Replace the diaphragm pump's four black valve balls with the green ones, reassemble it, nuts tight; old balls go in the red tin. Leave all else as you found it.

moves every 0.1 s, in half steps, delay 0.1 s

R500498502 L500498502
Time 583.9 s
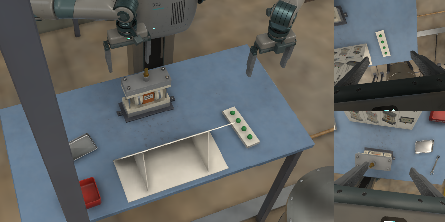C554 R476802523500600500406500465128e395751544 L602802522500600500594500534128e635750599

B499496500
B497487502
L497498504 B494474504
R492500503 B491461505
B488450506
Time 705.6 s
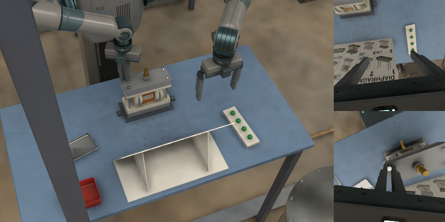C554 R470838538500600500600500496012e393738522 L555811501500600500592500540128e571758584

R500498502500358500500
R500498502502358500500e496560457
R500498502502358500500
R500498502502358500500
R500498502502358500500e499558464
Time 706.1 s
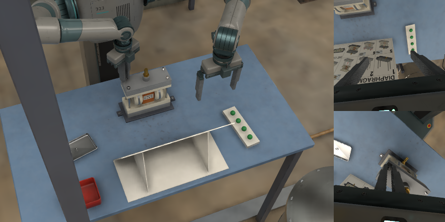C554 R470838538499600500557501582012e392750513 L555811501500600500592500540128e571758584

R500498502502358500500
R500498502502356500500
R500498502502356500500e504554472
R500498502502356498500
R500498502502358498500
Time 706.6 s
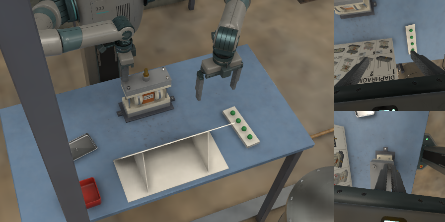C554 R470838538499600500461500592012e392761507 L555811501500600500592500540128e571758584

R500498502500358498500e507552479
R500498502500358500500
R500498502500358500500
R500498502500358500500e509550481
R500498502502358500500
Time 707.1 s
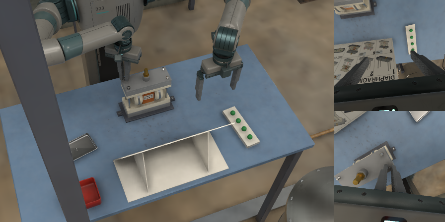C554 R470838538500600500401500517012e394771502 L555811501500600500592500540128e571758584

R500498502502356500500e510546485
R500498502500370500500
R500496502500410500500
R500494502
hold
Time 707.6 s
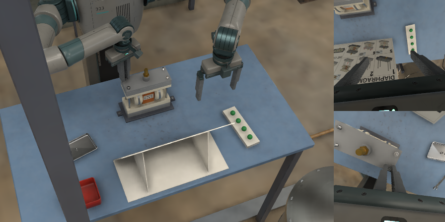C554 R470837538500600500423500436012e395780500 L555811501500600500592500540128e571758584

R500496502500496500500
hold
hold
R489478490500514500500
R479462477500530500500
R457466449498552500500
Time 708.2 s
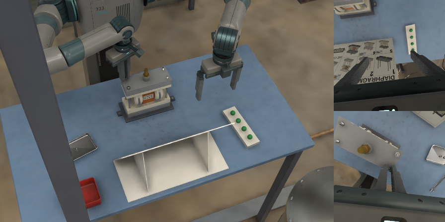C554 R470837537500600500425500434012e395780500 L555811501500600500592500540128e571758584

R438490426498566500500e408498505
R424524410500578500500e393522503
R419548406500582500500e388534504
R419564406500586500500
R422574408498586502500
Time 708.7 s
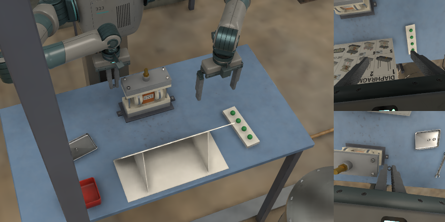C554 R459836523500600501403500474012e378780501 L555811501500600500592500539128e571758584

R424578410498586502500
R426580413498586502500
R426580413498586500500
R426580413498586500500e427550518
R428578413498584500500e435542519
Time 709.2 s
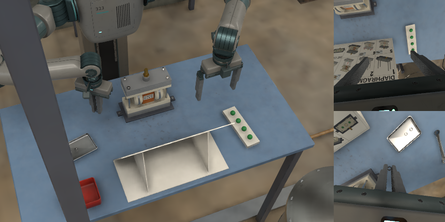C554 R442854502500600501408500540012e356793504 L555811501500600500592500540128e571758584

R431574417498580500500
R440566427498570502500
R450556440498558502500
R467534461498538502500
R482516481498520500500
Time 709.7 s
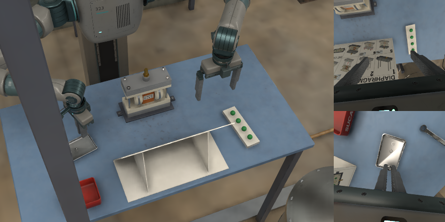C554 R430867488500600501437499577012e347799506 L555811501500600500592500540128e571758584

hold
hold
hold
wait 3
R503498505
hold
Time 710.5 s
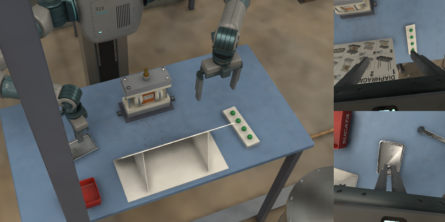C554 R428869485500600500444500583012e346800507 L555811501500600500592500540128e571758584

hold
hold
hold
R500518502
R500540502
R500562502
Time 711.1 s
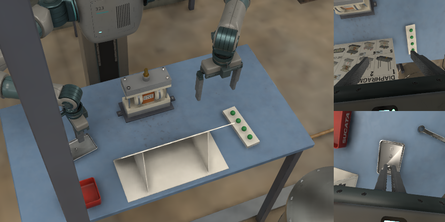C554 R428870485500600500444500583012e346800507 L555811501500600500592500540128e571758584

R500570502
R500562502
R501550504
R501530504
Re507504497
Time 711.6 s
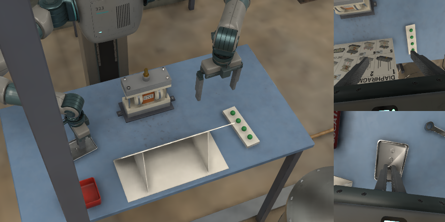C554 R428883485500600500444500583012e346807506 L555811501500600500592500540128e571758584

R500502502
hold
hold
hold
R500498502500500500510
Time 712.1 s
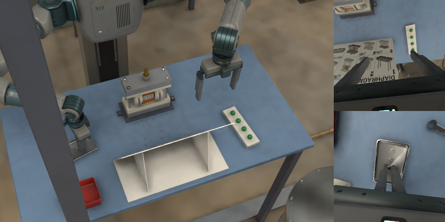C554 R428884485500600500444500583012e346807506 L555811501500600500592500540128e571757584

hold
hold
hold
R503484505500510500500
R505458507500526500500
R518432517500552500500
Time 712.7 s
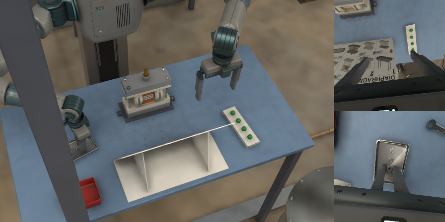C554 R428884485500600500446500584022e346807506 L555811501500600500592500540128e571757584

R534414531500580500500e528458490
R552408546500602502500e543450484
R563406555500614502500e555442482
R568408562500620502500
R570410565500622500500
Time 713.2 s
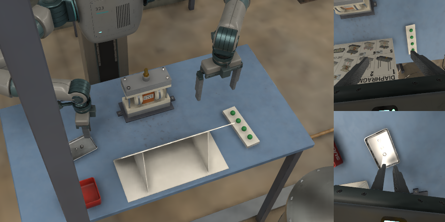C554 R437867492500600500503500600022e351799505 L555811501500600500592500540128e571758584

R569412566500624500500
R570412565500624500500e572432490
R570412565500624500500e576424495
R572412565500624500500e577422499
R571414567500624500500e578418505
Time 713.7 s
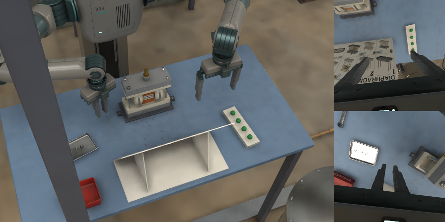C554 R451849505500600500578500562022e365785502 L555811501500600500592500539128e571758584

R573416567500624500500e581414512
R577424570500624500500
R580434574500622500500
R576460574500618500500
R569494566500608500500
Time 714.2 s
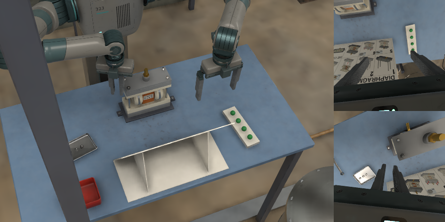C554 R466834519500600500598500481022e381767505 L555811501500600500592500540128e571758584

R551522550500586500500
R532538531500556500500
R514534514500530498500
hold
hold
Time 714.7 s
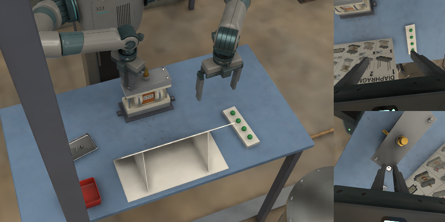C554 R475838526499600500578500437022e393761507 L556811501500600500592500540128e571758584

hold
hold
R500500502500500500500
R500500502500500500484
hold
hold
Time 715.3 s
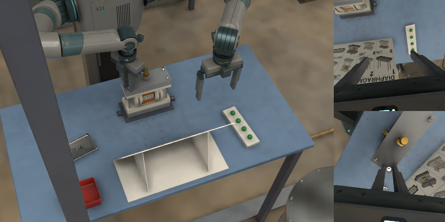C554 R475839527500600500577500436012e393762507 L555811501500600500592500540128e571758584

hold
R500498500500494500500
R500498500500456500500
R500498500500412500500e502528486
R500498500500378498500
